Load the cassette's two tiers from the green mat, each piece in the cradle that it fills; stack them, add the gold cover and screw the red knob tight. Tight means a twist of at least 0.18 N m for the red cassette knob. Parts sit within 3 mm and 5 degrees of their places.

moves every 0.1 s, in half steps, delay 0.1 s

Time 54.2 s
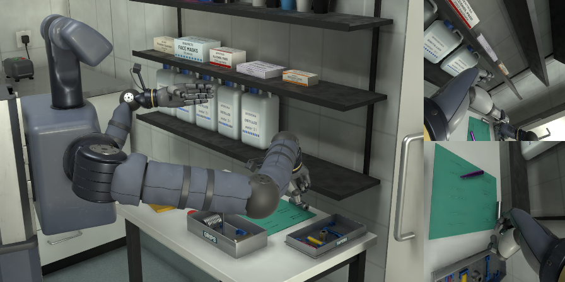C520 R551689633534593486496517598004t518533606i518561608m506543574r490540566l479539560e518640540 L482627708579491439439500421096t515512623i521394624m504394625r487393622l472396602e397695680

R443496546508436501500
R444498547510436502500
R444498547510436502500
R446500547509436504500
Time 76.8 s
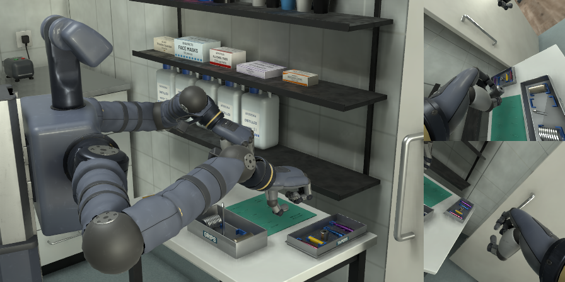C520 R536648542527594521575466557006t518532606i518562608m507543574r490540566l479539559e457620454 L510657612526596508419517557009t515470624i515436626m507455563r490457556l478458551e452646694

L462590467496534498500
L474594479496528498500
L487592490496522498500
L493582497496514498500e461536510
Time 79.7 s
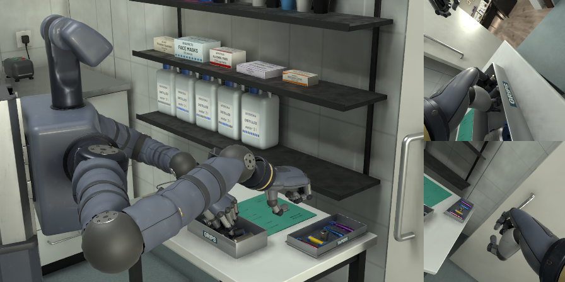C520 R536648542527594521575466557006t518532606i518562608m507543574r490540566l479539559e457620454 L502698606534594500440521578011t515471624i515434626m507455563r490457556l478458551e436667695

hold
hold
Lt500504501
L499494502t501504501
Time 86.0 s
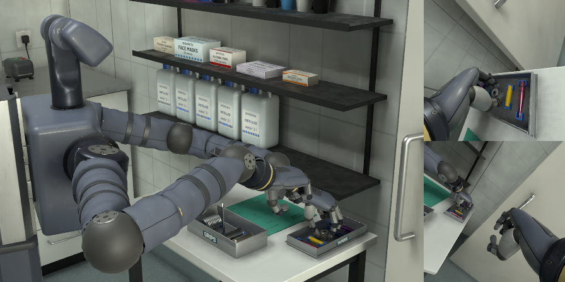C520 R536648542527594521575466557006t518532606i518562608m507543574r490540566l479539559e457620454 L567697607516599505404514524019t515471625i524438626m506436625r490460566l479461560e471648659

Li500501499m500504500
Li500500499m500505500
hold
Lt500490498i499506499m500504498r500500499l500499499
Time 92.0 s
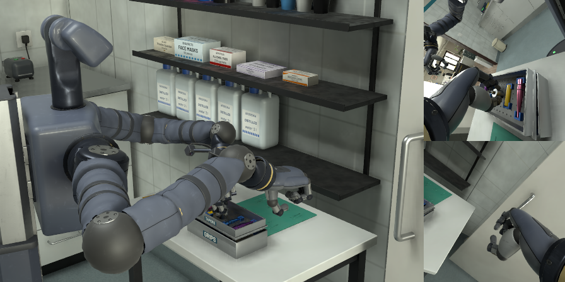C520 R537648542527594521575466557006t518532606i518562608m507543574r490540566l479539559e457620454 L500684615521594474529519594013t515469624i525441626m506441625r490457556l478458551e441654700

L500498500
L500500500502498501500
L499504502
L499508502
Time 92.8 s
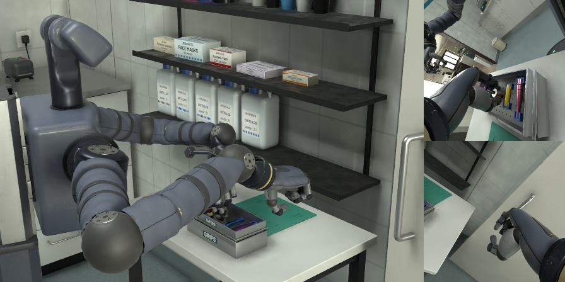C520 R536648542527594521575466557006t518532606i518562608m507543574r490540566l479539559e457620454 L500686615521595475528519594013t515469624i525441625m506441625r490457556l478458551e441655699

hold
L500498500e501492503
L500488500
L500486500500498500500
hold
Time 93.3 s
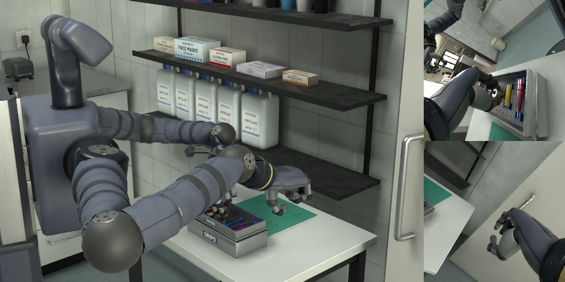C520 R537648542527594521575466557006t518532606i518562608m507543574r490540566l479539559e457620454 L500685615520595475528519594013t515469624i525441626m506441625r490457556l478458551e441654700

hold
hold
L498500499
hold
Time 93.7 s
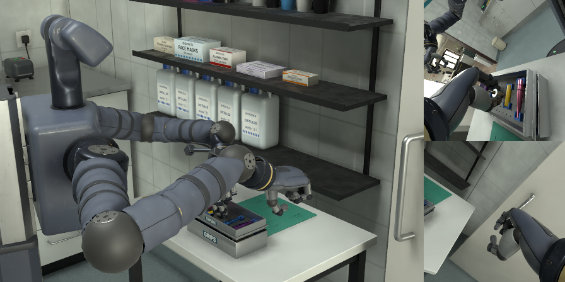C520 R536648542527594521575466557006t518532606i518562608m507543574r490540566l479539559e457620454 L500684615521595475527519594013t515469624i525441626m506441625r490457556l478458551e441653700

L498504499497500501500
L499508502
L499510502500500500500t504479493i496514494m500507497
L500508500
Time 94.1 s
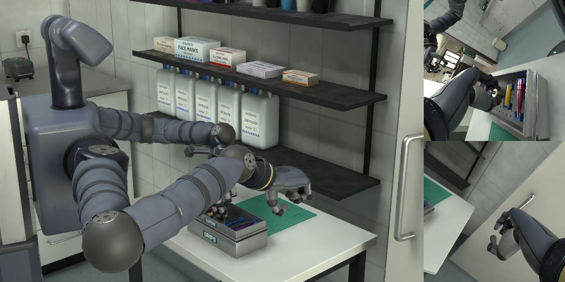C520 R536648542527594521575466557006t518532606i518562608m507543574r490540566l479539559e457620454 L500686615520595474527520594013t515469624i525441626m506441625r490457556l478458551e441654700

L498504499
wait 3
L500502500t501489497i499508497m500504498
Lt500501500i500501500m500501500
Lt500502500i500498500m500498500
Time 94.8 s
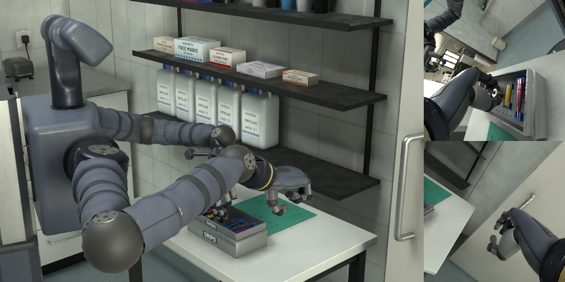C520 R536648542527594521575466557006t518532606i518562608m507543574r490540566l479539559e457620454 L500687615520595475527519594014t516469624i524440625m507441626r490457556l478458551e441655700

Lt500503500i499497500m500497500
Lt500503500i499496500m500496500
Lt500507500i500492500m500491500r500501502l500501501
Lt500504500r500503503l500500503
Lt500502500r500502506l501502505
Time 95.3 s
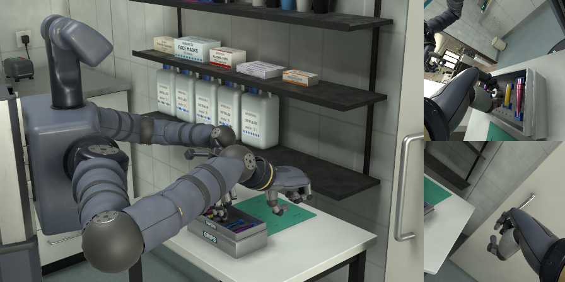C520 R536648542527594521575466557006t518532606i518562608m507543574r490540566l479539559e457620454 L500687615520595475527519594027t515475625i523433626m507434626r490458557l478459552e441655700

Li500499500l500501503
Lr500500503l501503504
L500490500r500500502
L500474500r500500502l501501503
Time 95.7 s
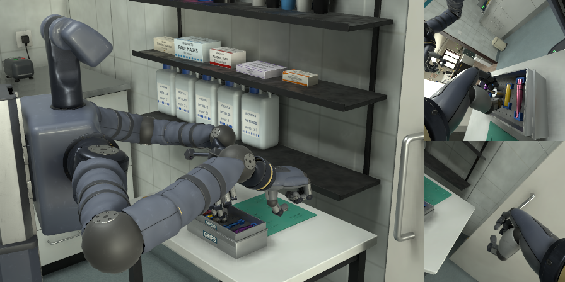C520 R536648542527594521575466557006t518532606i518562608m507543574r490540566l479539559e457620454 L500687615520595475527519594030t515476624i524431626m507430626r490460562l478460556e441655700

L499456502500498500500r500500502
L496442505502492501500r500500502
L491432516504484502500r500500502l500499501
L484428534505476504500e474450537
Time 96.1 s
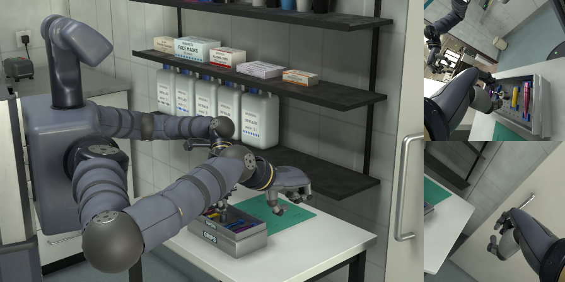C520 R536648542527594521575466557006t518532606i518562608m507543574r490540566l479539559e457620454 L499679616521595476525519595030t515476625i523431626m507430626r490460565l479462559e441651701

L473440556507470505500
L465458576507466505500
L460480587506464507500
L459498591506464507500
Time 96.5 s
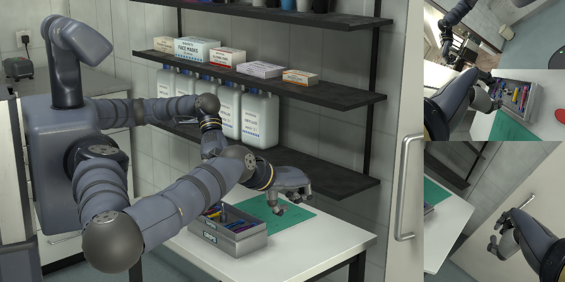C520 R536648542527594521575466557006t518532606i518562608m507543574r490540566l479539559e457620454 L494666627522596485504515599030t515476625i523431626m507430626r490460566l478461559e432642710

L459514591506464507500
L461522590508464507500e399478530
L462528588507464509500
L463532586505464509500
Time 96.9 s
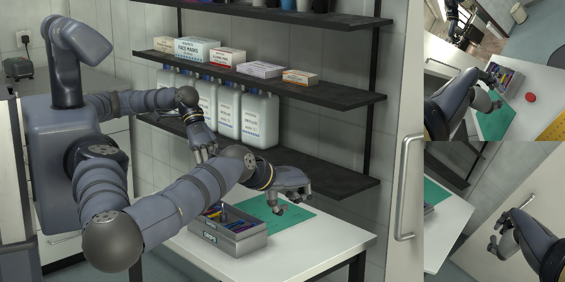C520 R536648542527594521575466557006t518532606i518562608m507543574r490540566l479539559e456620454 L485669650520598497473509596030t515476625i523431626m507430626r490460566l479461559e405637720

L464538585503464508500
L464540583503466508500
L467540575503468508500
L473538567503472508500
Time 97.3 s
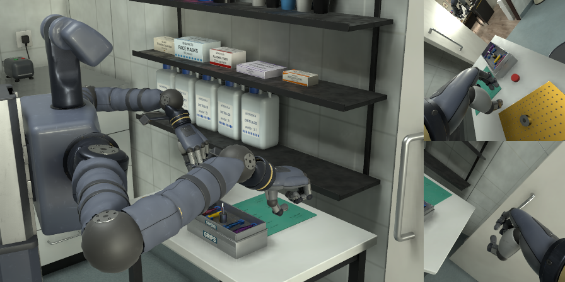C520 R536648542527594521575466557006t518532606i518562608m507543574r490540566l479539559e456620454 L478676666515599503451505587030t515476625i523431626m507430626r490460566l479461559e390634721

L478536554501476507500
L483536541502480505500
L488528525503488503500
L494512510
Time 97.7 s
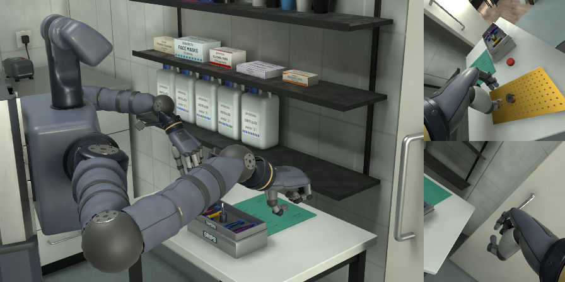C520 R536648542527594521575466557006t518532606i518562608m507543574r490540566l479539559e456620454 L473684678509599506435501576030t515476625i523431626m507430626r490460566l479461559e380632720

L498502504500498500500
hold
hold
L496514494t500503500i500497500m500497500
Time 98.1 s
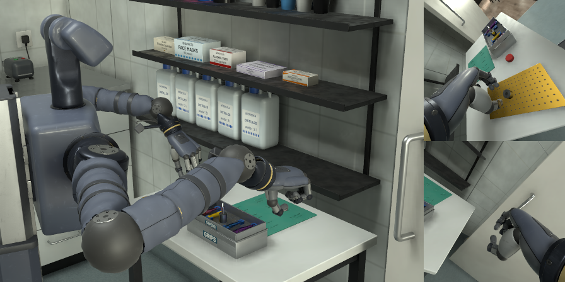C520 R536648542527594521575466557006t518532606i518562608m507543574r490540566l479539559e456620454 L472686680508599507433500575030t515476625i523431626m507430626r490460566l479461559e379631720

L491530490
L490538492
L495540496
L499536497
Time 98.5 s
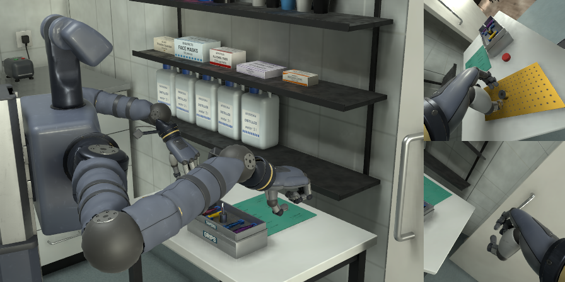C520 R536648542527594521575466557006t518532606i518562608m507543574r490540566l479539559e457620454 L470692678508599507434500575036t515479625i523428626m507427626r490460566l479461559e379633719

L498528499
L498516499
hold
L500500500
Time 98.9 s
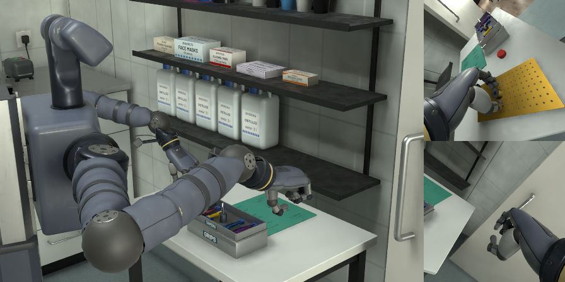C520 R536648542527594521575466557006t518532606i518562608m507543574r490540566l479539559e457620454 L470697678508599507434500575036t515479625i523428626m507427626r490460566l479461559e379634719

hold
Lt500494500i500505500m500505500
Li500506500m499506500
Lt500494500i500506500m500506500
Lt500495500i500506500m500506500
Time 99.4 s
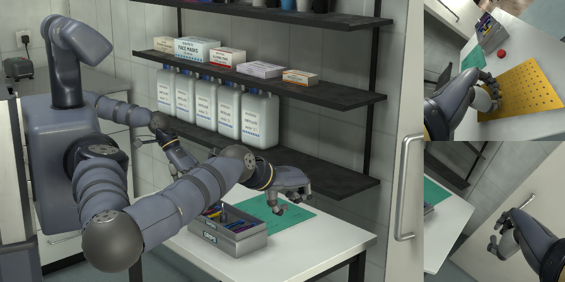C520 R536648542527594521575466557006t518532606i518562608m507543574r490540566l479539559e457620454 L470697678508599507434500575027t515474625i524433626m506432626r490460566l479461559e379634719

Lt500495500i500506500m500506500
Lt500498500i500506500m500506500
Li500502499m500502499
Lt500491497i499504498m500505497r500500499l500500499
Lt501482494i499507497m499507496r500500497l501500497
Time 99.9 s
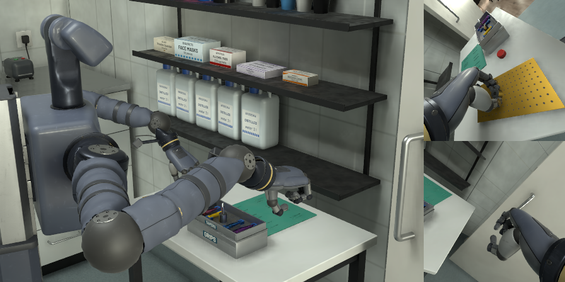C520 R536648542527594521575466557006t518532606i518562608m507543574r490540566l479539559e457620454 L470697678508599507434500575020t515473625i524438626m507437626r490460566l478461559e379634719

Lt502476492i498510497m499510496
L500496500499500502500t502478493r500500497
L502488501495500507500m500511496r500500497l501500498
L504474502492498510500m500511495l501500498
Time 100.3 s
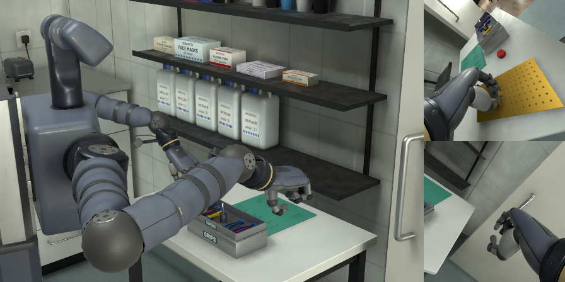C520 R536648542527594521575466557006t518532606i518562608m507543574r490540566l479539559e457620454 L470697678507600506434500575017t515470624i523438625m506437626r490460563l479461557e379634719

L505456498493490506500r500500497l500500498
L506440490497480503500r500500497l500500498
L510428476500468500500
L517422464500460500500r500499497l500499498
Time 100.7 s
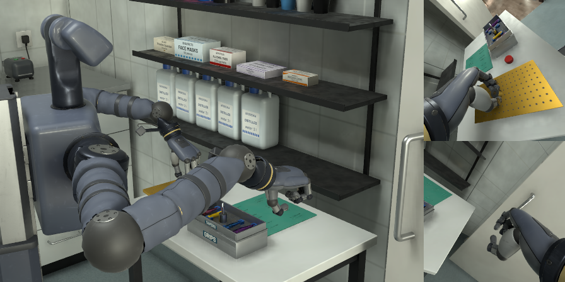C520 R536648542527594521575466557006t518532606i518562608m507543574r490540566l479539559e457620454 L472685676503600503424500565017t515470624i523439625m507437625r490460559l479461554e380632720

R500500500 L526426452500456500500e538492507
L537432446500452500500e565500509
L551438443500448500500r500499499l500499499e599514506
L558446442498448499500e624516496
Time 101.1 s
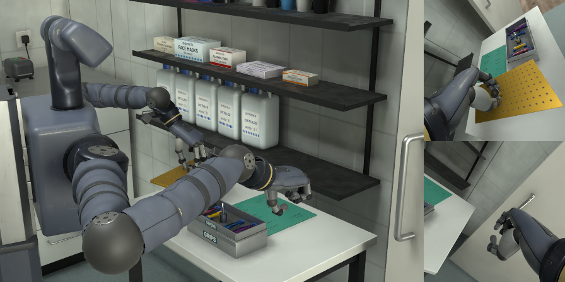C520 R536648542527594521575466557006t518532606i518562608m507543574r490540566l479539559e457620455 L478671667502600504408500539017t515470624i523439625m507437625r490459557l479460552e387631721

L557456434498448499500e639510487
L549460427500450500500r499499499l500499499
L535464419500450500500
L521472416500448500500
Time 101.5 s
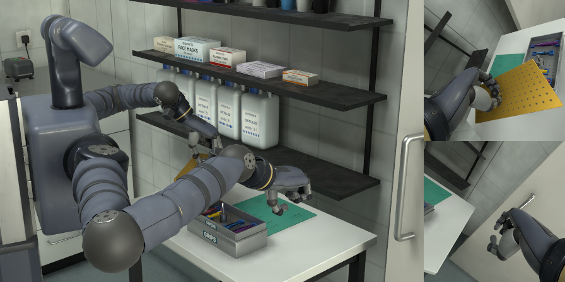C520 R536648542527594521575466557006t518532606i518562608m507543574r490540566l479539559e457620455 L489662652501600504400500503017t515470624i523439625m507437625r490458556l478458551e416633718

L512478416500448500500e641472428
Re498500499 L509482419500450500500e625450421
Re498494499 L516488422500450500500e611434413
L524496425500450500500e596432407
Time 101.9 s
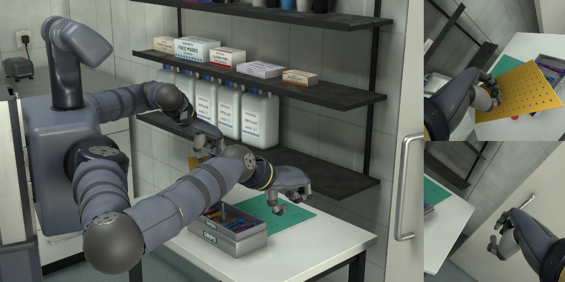C520 R537648542527594521575466557006t518532606i518562608m507543574r490540566l479539559e457620455 L492658635500600504406501465017t515470624i523439625m507437625r490458556l478458551e446628703

L531512428500450500500e583442402
L532522431500452500500e568450400
L527534444500458500500e550460413
L518542460500464500500e533472434
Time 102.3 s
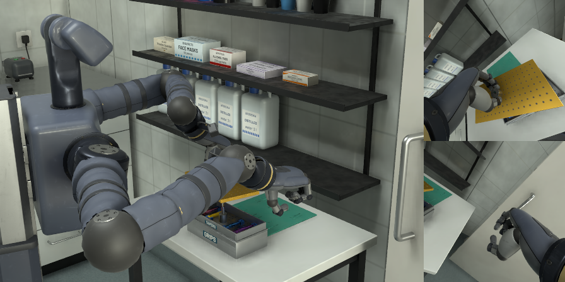C520 R536648542527594521575466557006t518532606i518562608m507543574r490540566l479539559e457619455 L498661619498600504424501434017t515470624i523439625m507437625r490458556l478458551e464615683

L511542479500474500500e520474452
L504538491498484499500e509482471
L501520498498492499500e504494491
L500506500e502500496
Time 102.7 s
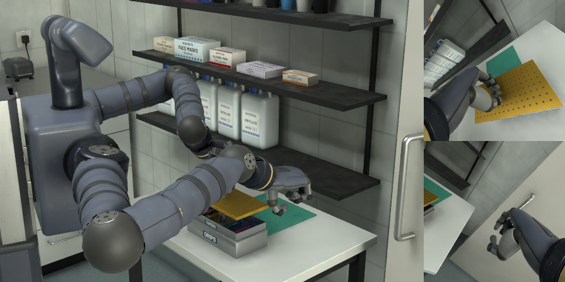C520 R536648542527594521575466557006t518532606i518562608m507543574r490540566l479539559e457620455 L500670615497600503437501422017t516470624i523439625m507437625r490458556l478458551e469610671

Le499498502
hold
hold
L498504499499502497500e499494497
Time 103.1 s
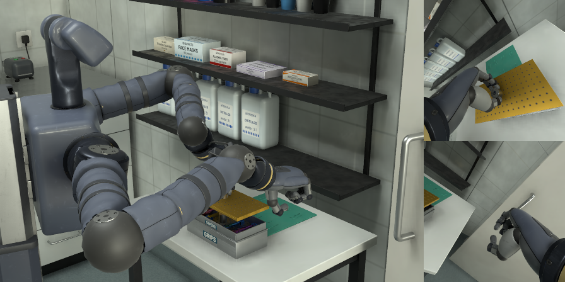C520 R536648542527594521575466557006t518532606i518562608m507543574r490540566l479539559e457619455 L500670615497600503437501422017t516470624i523439625m507437625r490458556l478458551e469609671

L498508499499504497500t500479493m499510496r500499500e497488501
L497510501499504497500e497486497
L499510502e498490499
L500510500e500494494
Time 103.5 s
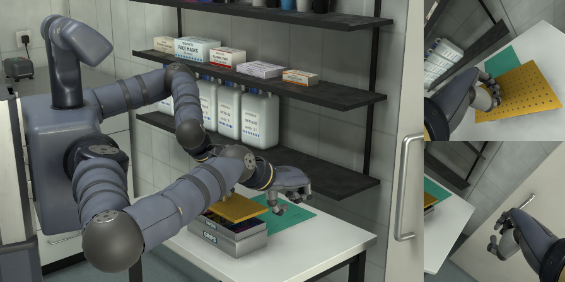C520 R536648542527594521575466557006t518532606i518562608m507543574r490540566l479539559e457620455 L500672615499600503436502424017t515470624i523439625m506437625r490457556l478458551e468607671

L500510500
L500510500
L498510499
L498510499
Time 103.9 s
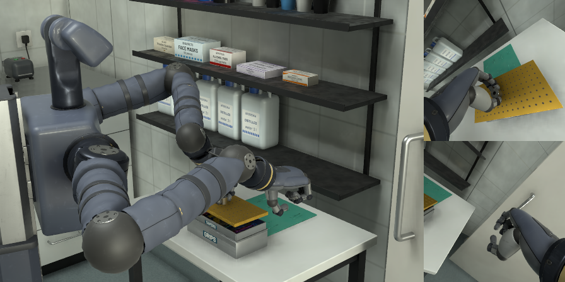C520 R536648542527594521575466557006t518532606i518562608m507543574r490540566l479539559e457620454 L500675615499600503436501424017t515470624i523439625m506437625r490457556l478458551e469607671

L500510500
L500510500
L500510500
hold
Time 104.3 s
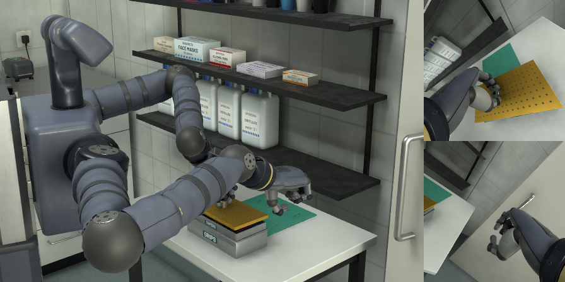C520 R536648542527594521575466557006t518532606i518562608m507543574r490540566l479539559e457620455 L500677615499600503436501424017t514470624i523439625m506437625r490457556l478458551e469609670

hold
hold
L498502499502498501500
L498508499502496501500
L500512500
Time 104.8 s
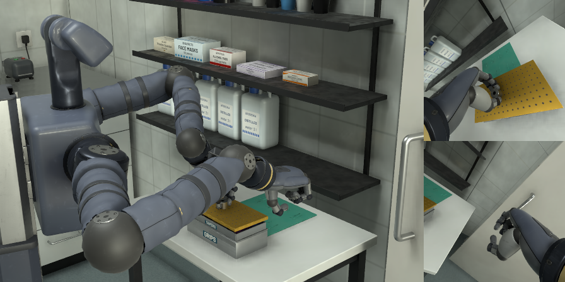C520 R536648542527594521575466557006t518532606i518562608m507543574r490540566l479539559e457620455 L500678615499600503436502423017t515470624i523439625m506437625r490457556l478458551e470610669

L499512502
L499510502
L500508500
L498506499
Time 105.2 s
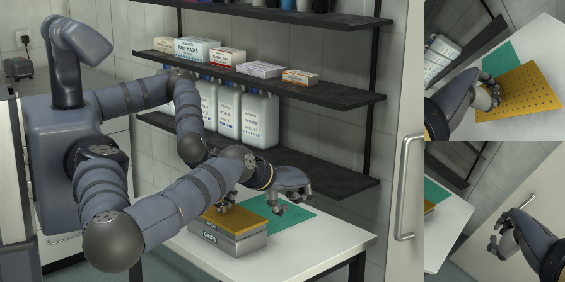C520 R536648542527594521575466557006t518532606i518562608m507543574r490540566l479539559e457620455 L500681615499600503437502422017t514470624i523439625m506437625r490457556l478458551e470611669

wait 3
Lt501490497i500505498m500505498
Lt499500500i500501500m500501500
L500500500t500502500i500498500m500499500
Lt500503500i499497500m500497500
Lt500503500i499496500m500496500
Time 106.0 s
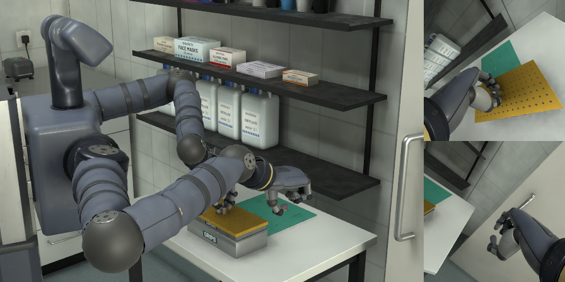C520 R536648542527594521575466557006t518532606i518562608m507543574r490540566l479539559e457620455 L500681615499600503437502422020t514472624i524438626m506436626r490457556l478458551e470612669

Lt500506500i500492500m500493500r500501502l500501501
Lr500503503l501503503
Lr500502506l500501504
Lt501501500r500501504l501501503
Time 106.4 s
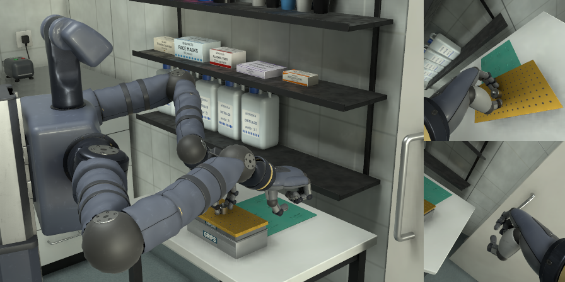C520 R536648542527594521575466557006t518532606i518562608m507543574r490540566l479539559e457620455 L500681615499600503437502422032t514477624i523430625m506429626r490459557l478459552e470612669

Ll501501506
L500492500r500499504
L499476502
L495462507501498498500r500500502e491464505
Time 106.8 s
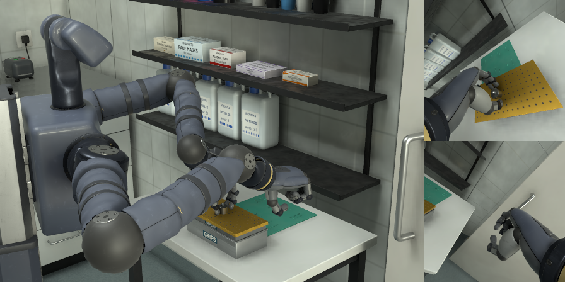C520 R536648542527594521575466557006t518532606i518562608m507543574r490540566l479539559e457620455 L500681615499600503437502422034t515478624i523429625m506428626r490459562l479461558e470611669

L488452514501494498500r500500502e484440507
L475458531498490499500r500501501e476448523
L457476552497486501500e470476548
L446498569497484501500e465490559
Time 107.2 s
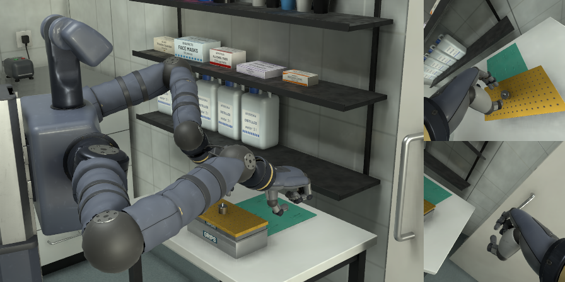C520 R536648542527594521575466557006t518532606i518562608m507543574r490540566l479539559e457620454 L496672619500600503441502419034t515478624i523429625m506428626r490460566l479461559e465601675

L441518576498484499500e461478553
L440530573498482499500e462486551
L443536567500482500500e466506551
L453540558500484500500e473520545
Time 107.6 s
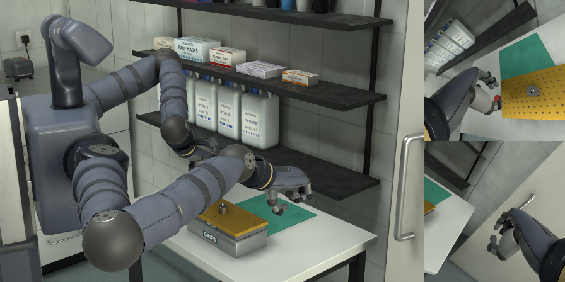C520 R536648542527594521575466557006t518532606i518562608m507543574r490540566l479539559e457620455 L485675633500600501450501413034t515478624i523429625m506428626r490460566l479461559e459599684

L462544551500488500500e478526539
L470546537499490502500e486528529
L479544524499492502500e495528517
L488532513500494500500
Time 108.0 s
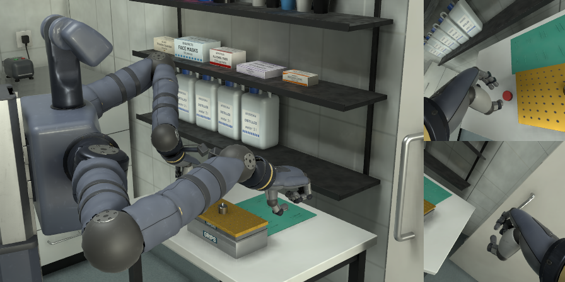C520 R536648542527594521575466557006t518532606i518562608m507543574r490540566l479539559e457620454 L476684644500600500459500409034t515478624i523429625m506428626r490460566l479461559e454604692

L496516505
hold
hold
hold
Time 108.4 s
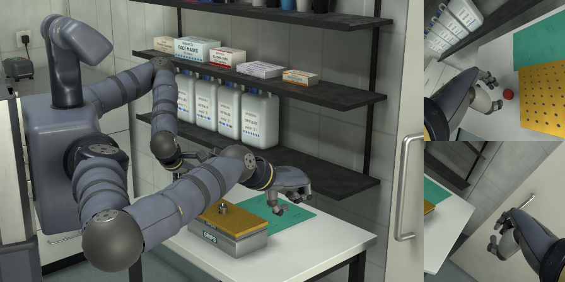C520 R536648542527594521575466557006t518532606i518562608m507543574r490540566l479539559e457619454 L475689646500600500462500408034t515478624i523429625m506428626r490460566l479461559e454607693

L508512497t500504500i500496500m500496500
L518526492
L518536492
L510540496
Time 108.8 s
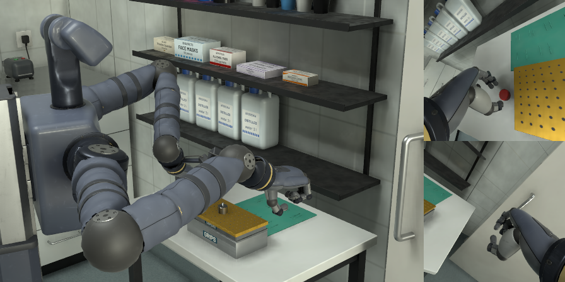C520 R536648542527594521575466557006t518532606i518562608m507543574r490540566l479539559e457619454 L477692645500600500462500408041t515481624i523425625m506425626r490460566l479461559e456609692

L503538499
L500528500
L500516500
hold
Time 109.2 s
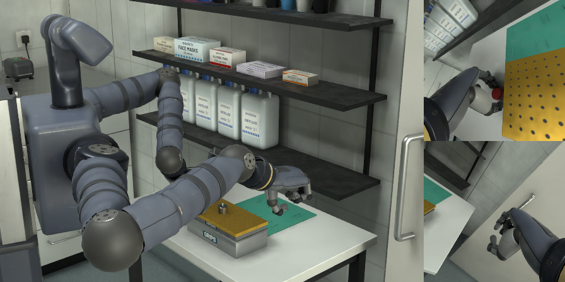C520 R536648542527594521575466557006t518532606i518562608m507543574r490540566l479539559e457619454 L478699645500600500461500408042t515482624i523425625m506424626r490460566l479461559e458615691

hold
hold
Rt500505500i501495500 Lt500494500i500505500m500506500
hold
Li500505500m500506500
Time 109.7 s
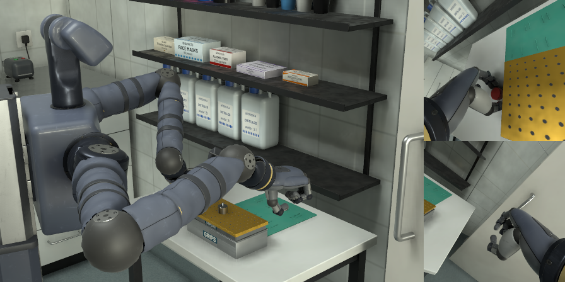C520 R536648542527594521575466557001t518535606i519559608m507543574r490540566l479539559e457619454 L478700645500600500462500408034t515478624i523428626m506429626r490460566l479461559e458615691

Ri500495500 Lt500496500i500505500m500506500
Ri500495500 Lt500496500i500505500m500506500
Ri500495500 Lt500496500i500505500m500506500
Rt500502500i501496500 Lt500501500i500506500m500501499
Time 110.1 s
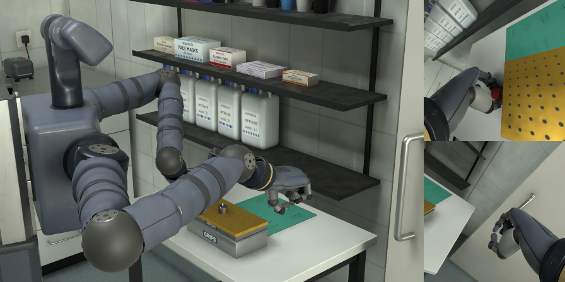C520 R536648542527594521575466557000t518537606i519554608m507543574r490540566l479539559e457619454 L478700645500600500462500408026t515475625i523433626m506434626r490460566l479461559e458615691

Rt500503500 Lt500495499i500502499m500503498
Rt500504500 Lt501486496i499505498m500506497r500500498l500499498
Rt500504500 Lt502480494i499506497m500508497r500500497l501500497
R498508516501496498500t500502500 L498488499t501485496i499506498m500507498e500488496
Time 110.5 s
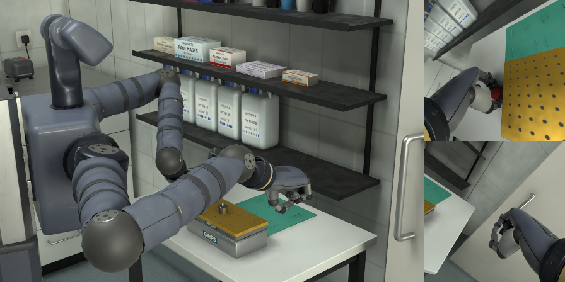C520 R536648542527594521575466557000t518539606i520552608m507543574r490540566l479539559e457619454 L478700645500600500462500408024t515474624i523434625m506435625r490460565l479461558e458615691

R495520545502490496500t500502499i500497498m500500499r500500499l500500499 L501468498r500500497l501500497e496472500
R495532571503484497500m500500497r500500497l500500498 L504446495500502500500i499508499r500500497e490460503
R497538587504482495500l500500497 L508430490500504500500t501486496i499508498m500508497l500500498e488454502
R495542593505482493500m500500497r500500497 L515420480500506500500r500500497l500500498e492450493
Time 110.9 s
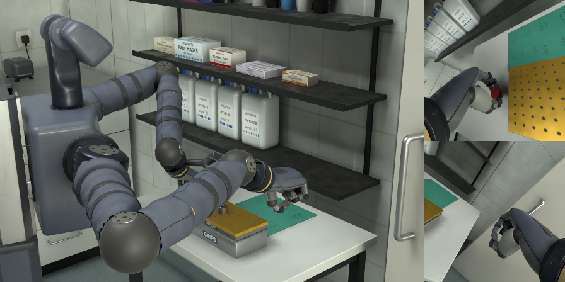C520 R536654556527593525568463563000t517540607i519551608m507544572r490540564l479539557e467622458 L479689643500600500460500408023t516473624i524434626m506435625r490460561l479461555e456608691

R489542597505480493500m500500497r500501497l500501498 L525414465500506500500t501485496l500500498e501444477
R481542594506480496500 L538418449500508500500t501484496i499508498m500509497r500499497l500499498e511446461
R476540592506480496500 L548428435500508500500t501483496l500499498e518436440
R472542590506480496500m500500499 L553446429499508502500t501482495i499509498e524446430
